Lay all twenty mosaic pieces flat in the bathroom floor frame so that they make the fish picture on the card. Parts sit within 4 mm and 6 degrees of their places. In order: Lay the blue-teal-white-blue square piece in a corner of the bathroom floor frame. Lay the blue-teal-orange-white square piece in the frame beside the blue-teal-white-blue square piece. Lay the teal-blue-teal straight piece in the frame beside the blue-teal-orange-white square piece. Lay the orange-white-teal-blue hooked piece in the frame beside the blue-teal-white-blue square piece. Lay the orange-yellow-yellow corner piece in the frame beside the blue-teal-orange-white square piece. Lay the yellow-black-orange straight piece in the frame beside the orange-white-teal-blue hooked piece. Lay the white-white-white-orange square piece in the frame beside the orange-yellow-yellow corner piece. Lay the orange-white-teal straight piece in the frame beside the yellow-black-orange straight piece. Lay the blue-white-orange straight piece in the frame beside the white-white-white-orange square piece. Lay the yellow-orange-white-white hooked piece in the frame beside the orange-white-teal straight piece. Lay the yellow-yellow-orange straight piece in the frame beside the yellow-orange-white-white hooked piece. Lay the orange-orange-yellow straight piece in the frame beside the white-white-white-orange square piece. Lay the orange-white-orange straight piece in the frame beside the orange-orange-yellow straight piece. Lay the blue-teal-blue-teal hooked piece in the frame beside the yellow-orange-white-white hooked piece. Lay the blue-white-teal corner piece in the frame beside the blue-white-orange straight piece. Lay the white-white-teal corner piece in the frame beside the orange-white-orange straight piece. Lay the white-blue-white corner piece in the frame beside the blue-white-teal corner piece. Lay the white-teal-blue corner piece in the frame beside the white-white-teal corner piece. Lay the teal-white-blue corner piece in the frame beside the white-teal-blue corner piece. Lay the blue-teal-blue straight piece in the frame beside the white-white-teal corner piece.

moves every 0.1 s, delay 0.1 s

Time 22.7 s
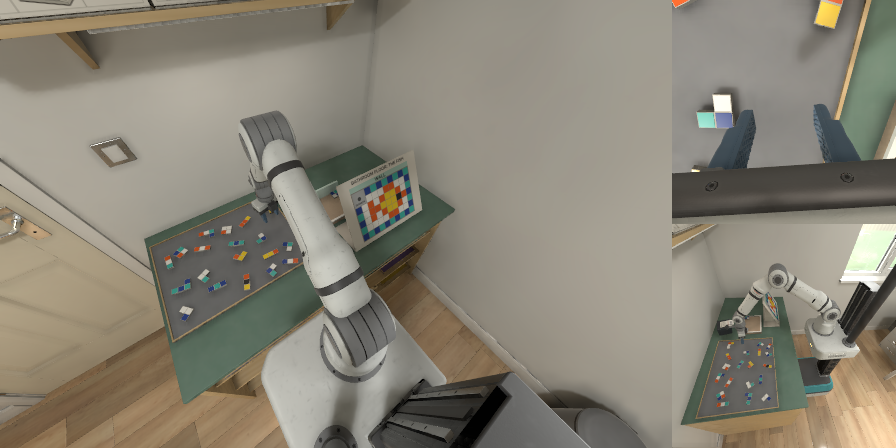C551 R418686409491599508563500577051e458561351 E464551

R433500473502494503500
R433500473502494503500
R433500474502494503500
R433500474501494503500
R433500474501494503500
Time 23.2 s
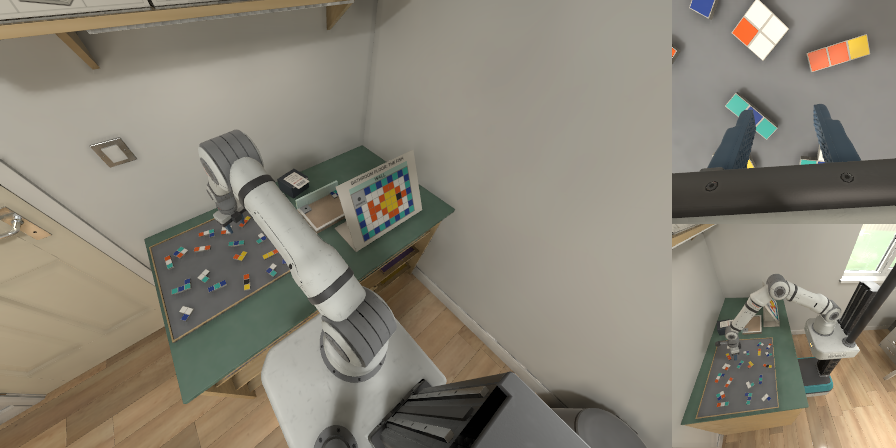C551 R384686396486598510555500584051e441568341 E464551

R433500474501494503500
R433500473501495503500
R434501473501495502500
R435503474502495502500
R442508477501496502500
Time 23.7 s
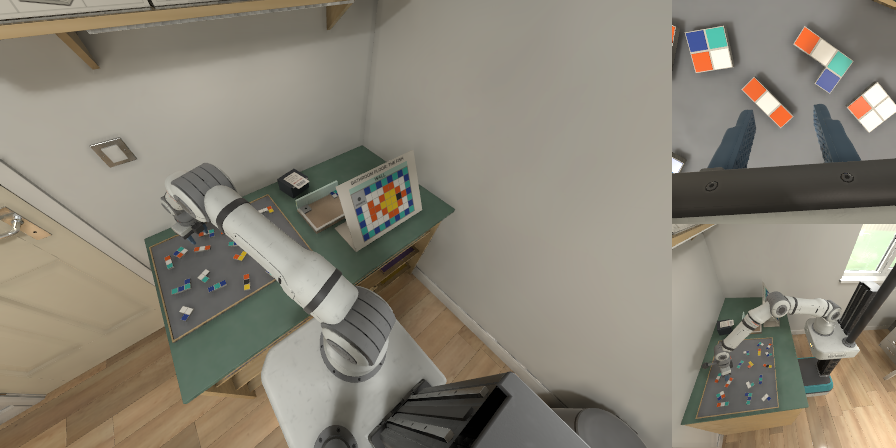C551 R350687382481598510547500588051e426584332 E464551

R453514482501497502500
R470518489500498502500
R486518495
R496511499
R499504500
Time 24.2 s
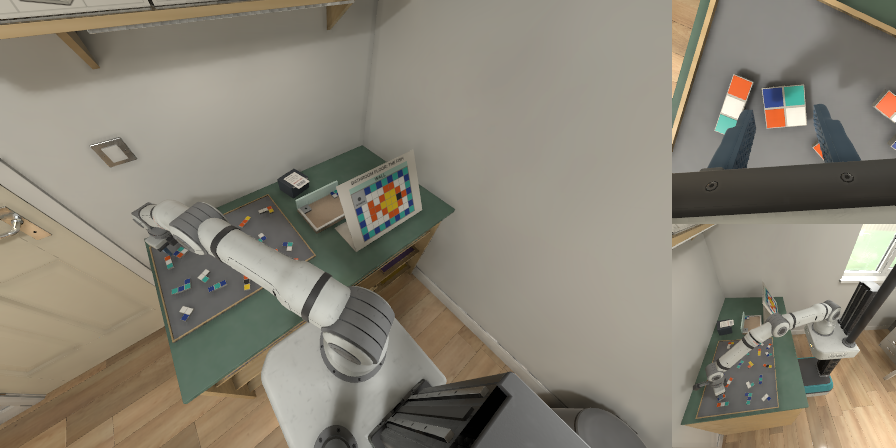C551 R333694375479597510543500590051e420601328 E464551

hold
hold
R501505501
R501511501
R501514501500499500500
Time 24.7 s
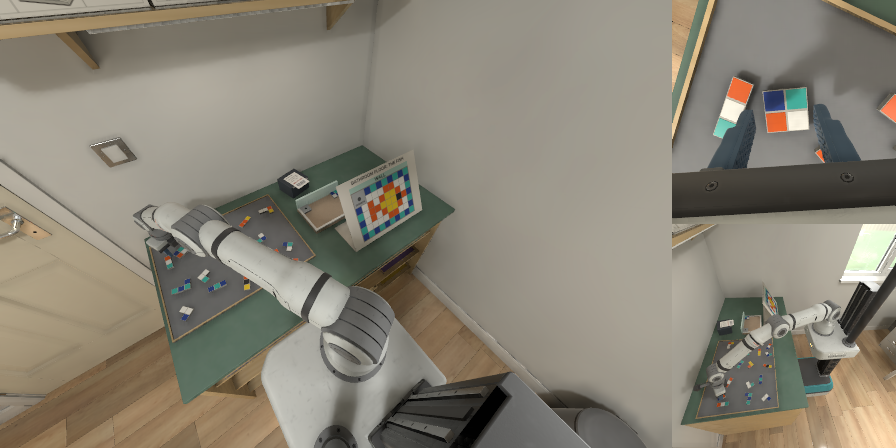C551 R332696376478597510543500590051e420603329 E464551

R500512500
R500509500
R500506500
hold
hold
